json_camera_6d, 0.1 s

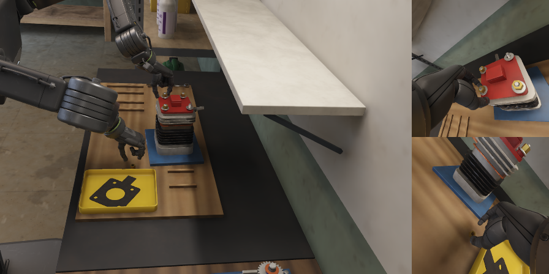R -219 61 1170, -10 84 54, 94 -10 34, 16, tips 13 19 104, 13 60 105, 5 36 62, -9 34 56, -18 33 50. L -137 -135 1216, -9 84 54, -79 27 -56, 14, tips 12 -23 105, 11 -63 106, 6 -37 62, -8 -34 56, -18 -33 50. Base. Camera 751, 10 -84 -54
{"right": {"position": [-0.219, 0.061, 1.170], "rotation": [-0.338, -0.536, 0.774, 0.936, -0.102, 0.338], "gripper": 0.016, "thumb": [0.013, 0.019, 0.104], "index": [0.013, 0.060, 0.105], "middle": [0.005, 0.036, 0.062], "ring": [-0.009, 0.034, 0.056], "little": [-0.018, 0.033, 0.050]}, "left": {"position": [-0.137, -0.135, 1.216], "rotation": [0.611, 0.478, -0.631, -0.786, 0.273, -0.555], "gripper": 0.014, "thumb": [0.012, -0.023, 0.105], "index": [0.011, -0.063, 0.106], "middle": [0.006, -0.037, 0.062], "ring": [-0.008, -0.034, 0.056], "little": [-0.018, -0.033, 0.050]}, "base": [0.000, 0.000, 0.000]}

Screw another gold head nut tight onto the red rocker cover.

{"right": {"position": [-0.218, 0.062, 1.169], "rotation": [-0.338, -0.538, 0.772, 0.935, -0.102, 0.338], "gripper": 0.016, "thumb": [0.013, 0.019, 0.104], "index": [0.013, 0.060, 0.105], "middle": [0.005, 0.036, 0.062], "ring": [-0.009, 0.034, 0.056], "little": [-0.017, 0.033, 0.049]}, "left": {"position": [-0.120, -0.129, 1.212], "rotation": [0.608, 0.479, -0.633, -0.788, 0.268, -0.554], "gripper": 0.011, "thumb": [0.012, -0.022, 0.105], "index": [0.012, -0.056, 0.106], "middle": [0.006, -0.037, 0.062], "ring": [-0.008, -0.034, 0.055], "little": [-0.018, -0.033, 0.050]}, "base": [0.000, 0.000, 0.000]}
